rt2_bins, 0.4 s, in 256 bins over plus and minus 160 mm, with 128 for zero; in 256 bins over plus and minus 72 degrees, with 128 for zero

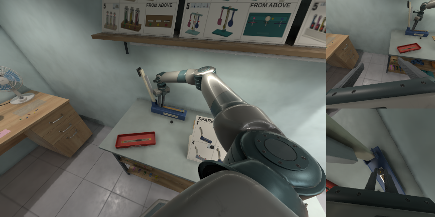R 723 -467 97, 2 2 -100, -8 -100 -2, 23. L 535 385 343, 57 -52 -63, -62 -78 9, 128. Base. Head -36 43. Camera 122 -48 732, 59 -43 -68, -59 -81 0

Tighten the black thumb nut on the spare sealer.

0 128 128 128 129 129 87 255 128 128 128 128 128 128 0 128 128 128 128 128
